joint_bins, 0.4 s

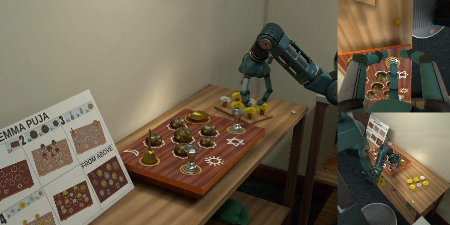R joints -24 2 130 -37 -107 -135, 377 66 147, 0 0 -100, -78 63 0, 32, tips 0 -24 152, 21 12 152, -21 12 152. Torso joints 697. Base. Camera -166 1531 763, 46 -79 -40, -86 -51 3

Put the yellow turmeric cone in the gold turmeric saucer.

158 95 103 132 171 167 55 128 128 128 128 128 128 128 128 128 128 128 128 128
